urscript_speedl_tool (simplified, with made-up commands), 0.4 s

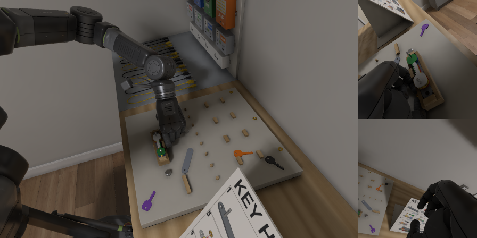R -176 -29 249, 0 100 0, 100 0 1, 11, tips 18 29 106, 17 65 108, 6 44 74, -10 40 66, -21 39 60. L -99 513 424, -12 99 -3, -28 0 96, 1, tips 18 -35 106, 19 -58 108, 7 -43 65, -10 -41 57, -21 -41 52. Base. Camera 533, -8 70 71, 99 12 0

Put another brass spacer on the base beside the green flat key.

right: speedl(in_tool([0.000, 0.001, 0.000, 0.00, 0.00, 0.00]), a=5)
right: rq_move(225)
right: set_thumb([0.000, 0.000, 0.000])
right: set_index([0.000, 0.000, 0.000])
right: set_middle([0.000, 0.000, 0.000])
right: set_ring([0.000, 0.000, 0.000])
right: set_little([0.000, 0.000, 0.000])
left: speedl(in_tool([-0.008, 0.001, -0.043, 0.01, -0.11, 0.00]), a=5)
left: rq_move(255)
left: set_thumb([0.000, 0.000, 0.000])
left: set_index([0.000, 0.000, 0.000])
left: set_middle([0.000, -0.003, -0.004])
left: set_ring([-0.002, -0.002, -0.001])
left: set_little([-0.002, -0.002, -0.004])
set_base([0.000, 0.000, 0.000])
